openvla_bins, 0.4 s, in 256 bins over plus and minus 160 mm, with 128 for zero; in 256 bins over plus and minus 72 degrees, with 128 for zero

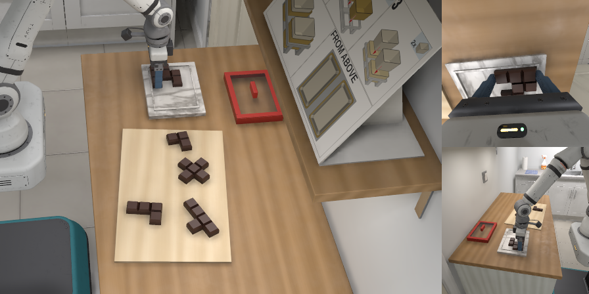R -190 -219 2107, -8 68 73, -17 -73 66, 88. Base. Camera 2303, 8 -68 -73

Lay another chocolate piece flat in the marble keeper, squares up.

127 128 130 128 128 128 191 128 128 128
